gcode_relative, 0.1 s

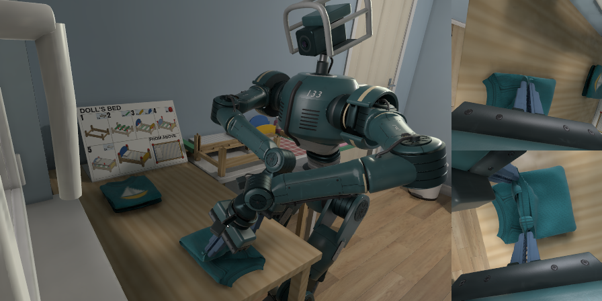R 421 168 845, 32 -7 -94, 6 -99 9, 4. L 544 180 843, 28 -40 -87, 6 -90 43, 4. Base. Camera 846 669 1312, -52 -78 -35, -84 54 5

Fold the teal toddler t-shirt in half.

T1 G91 G1 X-0.4 Y2.7 Z-5.1 A0.0 B0.0 C0.0 S0.0
T2 G91 G1 X0.1 Y2.6 Z-5.1 A-0.3 B-0.1 C0.0 S0.0
